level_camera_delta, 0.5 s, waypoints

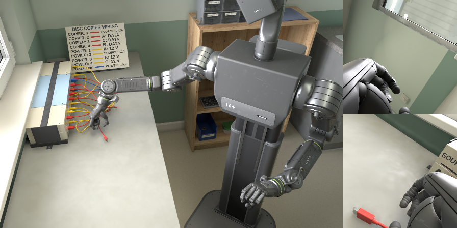R -327 940 1090, 18 94 -29, -85 0 -53, 13, tips 14 21 91, 14 57 92, 5 36 62, -9 34 55, -18 32 50. L 242 849 603, -67 49 -55, 54 84 9, 13, tips 14 -21 90, 14 -57 92, 5 -36 62, -8 -34 56, -18 -33 50. Base. Camera 1783, 0 62 79, 100 -1 0

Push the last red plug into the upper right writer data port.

R514530484511501484501t500500499i500500500m500500500r500500500l500500500 L500500500500500500501t500500500i500500500m500500500r500500500l500500500 B500500500
